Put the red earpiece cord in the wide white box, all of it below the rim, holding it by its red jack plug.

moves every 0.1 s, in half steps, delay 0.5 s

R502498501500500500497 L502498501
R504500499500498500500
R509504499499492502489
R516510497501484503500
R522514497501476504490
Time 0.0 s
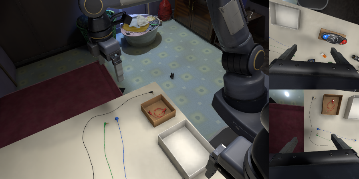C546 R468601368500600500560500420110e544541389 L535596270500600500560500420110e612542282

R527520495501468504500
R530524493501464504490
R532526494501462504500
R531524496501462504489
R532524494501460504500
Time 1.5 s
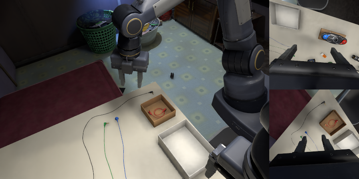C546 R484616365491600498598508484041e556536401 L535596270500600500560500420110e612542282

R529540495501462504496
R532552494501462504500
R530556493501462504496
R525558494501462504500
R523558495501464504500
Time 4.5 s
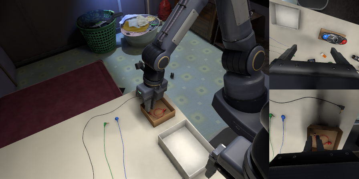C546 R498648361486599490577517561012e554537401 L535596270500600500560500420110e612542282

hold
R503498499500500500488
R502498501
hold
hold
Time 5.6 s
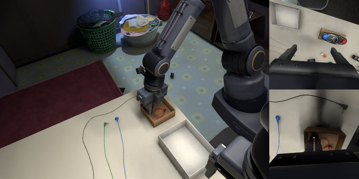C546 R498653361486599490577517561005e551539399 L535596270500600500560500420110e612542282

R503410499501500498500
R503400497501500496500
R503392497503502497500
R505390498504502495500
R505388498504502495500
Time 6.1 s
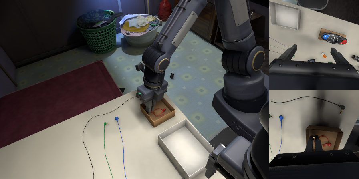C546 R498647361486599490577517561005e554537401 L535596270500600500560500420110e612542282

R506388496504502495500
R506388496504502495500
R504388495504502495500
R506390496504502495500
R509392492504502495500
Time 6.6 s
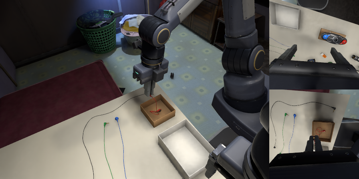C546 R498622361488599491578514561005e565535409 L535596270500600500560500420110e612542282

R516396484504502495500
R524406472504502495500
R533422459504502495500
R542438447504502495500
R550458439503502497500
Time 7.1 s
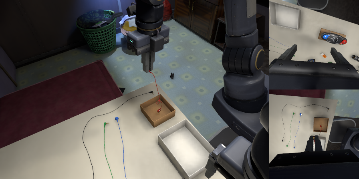C546 R499592360492600495580509560005e566535410 L535596270500600500560500420110e612542282

R557472433
R559486432501502498500
R560494430501502496500
R557498431
R556498435501500496500
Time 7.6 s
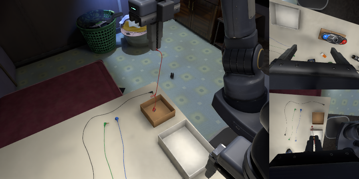C546 R506570352497600498581504558005e562535404 L535596270500600500560500420110e612542282

R542500451
R527500469501500498500
R513498487
R508498496
hold
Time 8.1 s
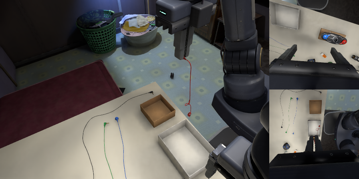C546 R520566334499600500582501557005e560535397 L535596270500600500560500420110e612542282

hold
hold
hold
hold
hold
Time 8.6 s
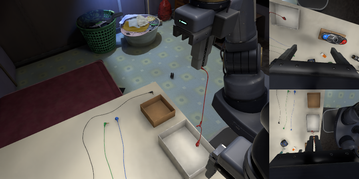C546 R526566326500600500582500557005e559535392 L535596270500600500560500420110e612542282

hold
hold
hold
hold
hold
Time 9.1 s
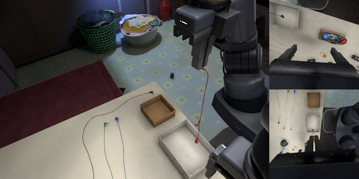C546 R526566326500600500582500557005e559535392 L535596270500600500560500420110e612542282

hold
hold
hold
R502512501
R502528501
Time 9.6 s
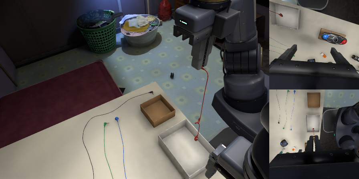C546 R526566326500600500582500557005e559535392 L535596270500600500560500420110e612542282

R502552501
R502572501
R501588503
R501594503
R502596501
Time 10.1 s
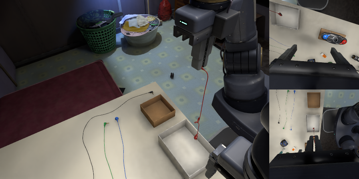C546 R526567326500600500582500557005e559535392 L535596270500600500560500420110e612542282

R500598500
R500596500
R502600501
R502596501e495500484
R502596501
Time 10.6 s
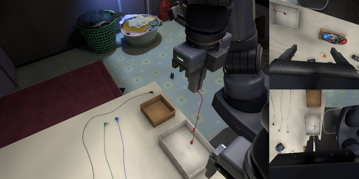C546 R526586326500600501582500557005e560535397 L535596270500600500560500420110e612542282

R502592501
R502588501
R502584501
R502578501
R501576503
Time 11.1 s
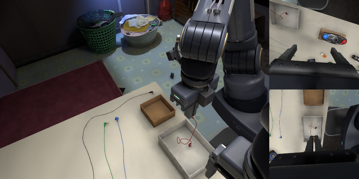C546 R526612326500600501582500557005e558535395 L535596270500600500560500420110e612542282

R502568501
R502558501
R502546501
R502538501
R502528501
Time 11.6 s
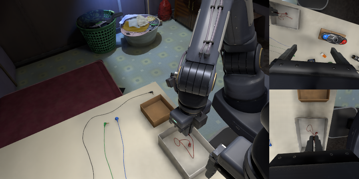C546 R526636326500600501582500557005e553537388 L535596270500600500560500420110e612542282

R502514501
hold
hold
hold
R501500503500500500517
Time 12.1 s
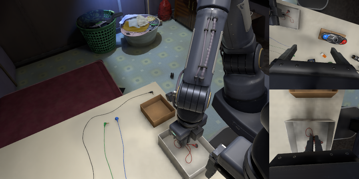C546 R526650326500600500582500557005e548540381 L535596270500600500560500420110e612542282

hold
hold
R502498501
hold
hold
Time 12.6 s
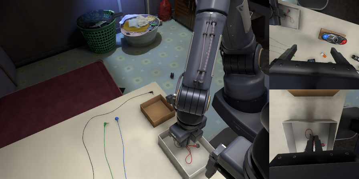C546 R526652326500600500582500557005e548540379 L535596270500600500560500420110e612542282

R500494500
R500484500
R502468501
R503442499
R503422499500500500519
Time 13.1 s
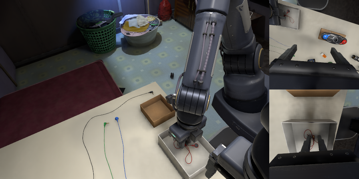C546 R526652327500600500582500557022e548540380 L535596270500600500560500420110e612542282

R503408499
R502404501500500500540
R502404501500500500540
R502414501500500500540
R502440501500500500537
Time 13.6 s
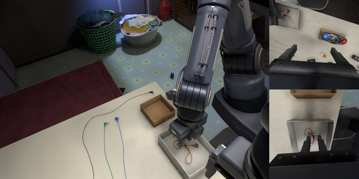C546 R526646326500600500582500557022e550538383 L535596270500600500560500420110e612542282

R502462501
R502484501
hold
hold
hold
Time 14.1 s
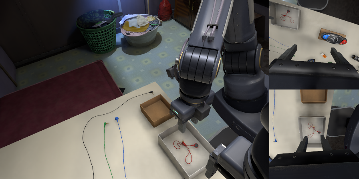C546 R526622326500600500582500557048e557535393 L535596270500600500560500420110e612542282

hold
hold
hold
hold
hold
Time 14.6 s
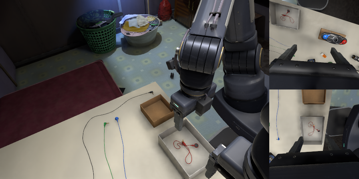C546 R526617326500600500582500557070e558535394 L535596270500600500560500420110e612542282

hold
hold
hold
hold
hold
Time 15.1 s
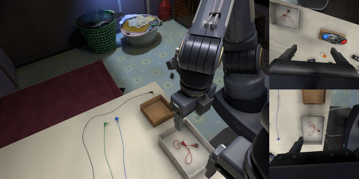C546 R526618326500600500582500557070e558535394 L535596270500600500560500420110e612542282

done
